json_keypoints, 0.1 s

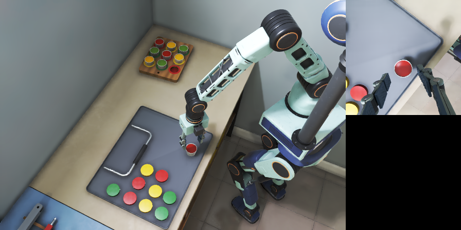R 216 422 877, 0 0 -100, -24 -97 0, 62. Base. Camera -281 912 2072, 45 -35 -82, -62 -79 0
{"arm": {"points": [215.5, 422.1, 996.6, 225.3, 461.6, 876.5, 205.8, 382.0, 876.7]}, "base": [0.0, 0.0, 0.000]}

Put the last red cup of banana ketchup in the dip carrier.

{"arm": {"points": [215.9, 421.7, 993.1, 225.4, 461.4, 873.0, 206.0, 381.8, 873.1]}}
